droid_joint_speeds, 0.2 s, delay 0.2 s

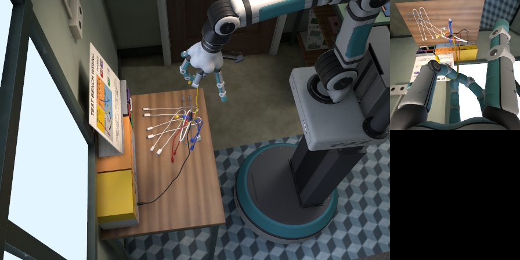R joints -8 -3 101 0 65 -26, 554 67 1415, 29 4 -96, 79 55 26, 0, tips 0 -6 134, 100 -32 140, 5 7 134, -6 7 135, -100 -32 140. Torso joints 849. Base. Camera 628 781 2360, -5 -49 -87, -99 11 0

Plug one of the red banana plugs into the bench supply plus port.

[-0.01, -0.02, -0.19, -0.01, 0.19, 0.01, 1.00, 0.000, 0.000, 0.000, 0.000, 0.000, 0.000, 0.000, 0.000, 0.000, 0.000, 0.000, 0.000, 0.000, 0.000, 0.000, 0.000, 0.000, 0.000, 0.00]
